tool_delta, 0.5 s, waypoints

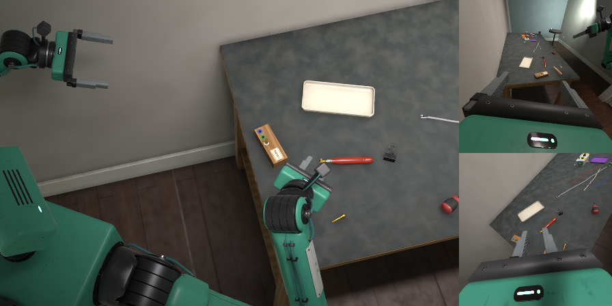R 160 1233 548, 38 57 73, 84 12 -53, 30. L -329 1213 821, 96 27 0, -3 10 -99, 110. Camera 1560, -2 90 43, 100 3 0

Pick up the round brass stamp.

R351566606461484521500 L500500500500500500500
